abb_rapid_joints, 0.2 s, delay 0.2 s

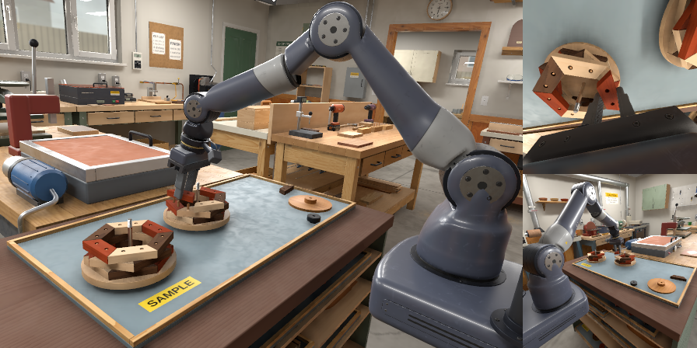R joints -17 55 60 -2 52 7, 660 174 989, 23 4 -97, -19 98 0, 27. Torso joints 585. Base. Camera -12 725 1286, 59 -76 -27, -78 -63 7
MoveAbsJ [-16.6,54.5,60.3,-1.7,51.7,6.8], vmax, fine, tool0;
g_MoveTo 26.9;
Set_torso [585.0];
Set_base [0.0,0.0,0.0];

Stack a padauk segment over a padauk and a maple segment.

MoveAbsJ [-16.5,55.3,60.0,-1.5,51.5,6.1], vmax, fine, tool0;
g_MoveTo 0.0;
Set_base [0.0,-0.2,0.0];
